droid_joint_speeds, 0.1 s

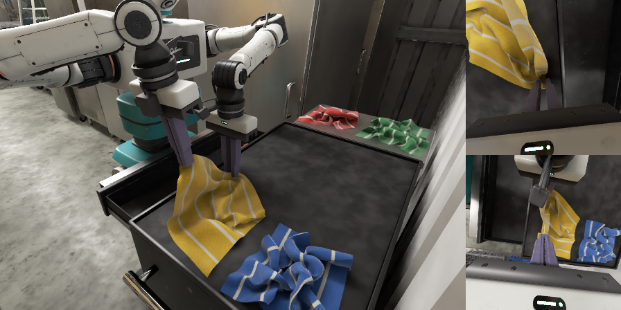R joints 109 60 -91 108 -71 93 -41, 430 -246 1096, 5 17 -98, 100 0 5, 2. L joints 103 -4 -104 80 -75 78 -9, 422 -83 973, 1 1 -100, -100 0 -1, 14. Torso joints 402. Base. Camera 780 -538 1382, -52 67 -53, 79 61 0

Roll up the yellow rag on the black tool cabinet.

[0.00, 0.00, 0.00, -0.01, 0.00, 0.00, 0.00, 1.00, 0.00, 0.01, 0.00, -0.03, 0.00, 0.01, -0.04, 0.91, 0.000, 0.000, 0.000, 0.00]
